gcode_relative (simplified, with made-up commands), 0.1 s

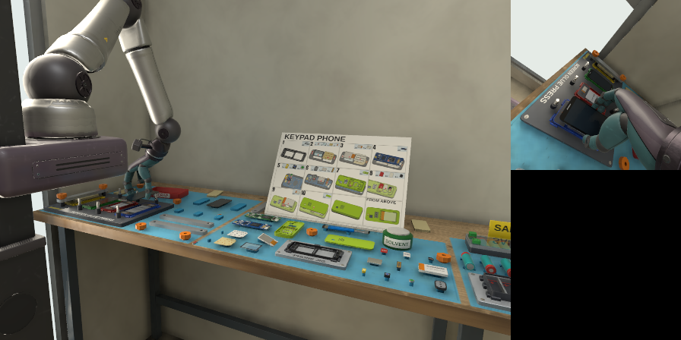R 395 142 869, 0 0 -100, -1 100 0, 54, tips 15 12 125, 24 80 126, 6 81 125, -10 42 58, -22 41 53. Base. Camera -368 -639 1130, 89 43 -17, 44 -90 2

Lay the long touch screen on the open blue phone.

G91 G1 X0.0 Y0.4 Z-1.0 A0.0 B0.0 C0.0 S39.2
